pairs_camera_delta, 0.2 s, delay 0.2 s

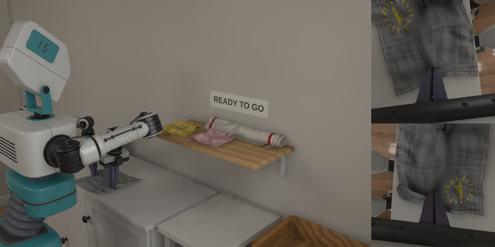R -333 283 1787, -10 92 39, 73 -20 65, 2. L -449 250 1913, 12 98 18, -73 21 -65, 3. Base. Camera 839, -1 -96 -29

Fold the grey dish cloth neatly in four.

R: position x=+14 y=-3 z=-21 grip=+3 | L: position x=-1 y=+5 z=+1 rotation rx=-0.2 ry=-0.1 rz=+0.2 grip=+3 | base forward=+0 left=+0 turn_left=+0.0
